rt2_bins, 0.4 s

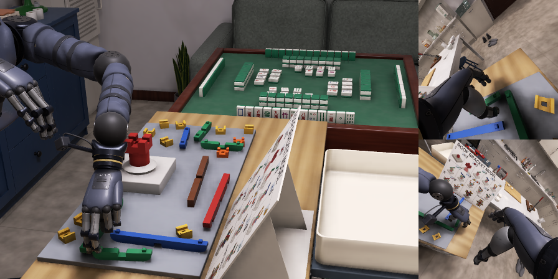R 424 -334 329, 0 0 -100, 100 0 0, 96, tips 15 -12 123, 21 106 124, 4 106 125, -13 107 122, -28 104 102. L 513 -264 63, 1 -4 -100, -18 98 -4, 64, tips 15 -7 124, 24 -86 126, 6 -86 125, -9 -40 66, -22 -39 59. Camera 1033 -1199 743, -26 87 -41, 96 28 -2

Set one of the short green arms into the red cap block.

0 128 128 128 128 128 128 0 128 128 128 128 128 128 128 128 128 128 128 128 128 128 128 128 127 106 128 128 128 125 128 124 128 128 133 128 128 134 128 128 128 128 128 128 128
